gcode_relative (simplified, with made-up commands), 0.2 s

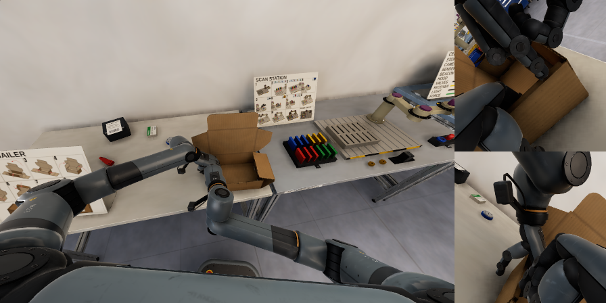R 456 96 97, 37 10 -92, 89 24 38, 0, tips 24 44 81, 23 46 123, 6 44 75, -13 40 67. L 529 122 27, 9 8 -99, -15 99 6, 35, tips 16 -21 123, 26 -73 125, 6 -73 125, -15 -73 121. Base. Head 4 50. Camera 127 5 665, 65 4 -76, 6 -100 0

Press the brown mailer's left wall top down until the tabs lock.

T1 G91 G1 X0.4 Y-0.4 Z6.0
T2 G91 G1 X0.0 Y0.0 Z0.0 A0.0 B0.0 C0.0 S35.7
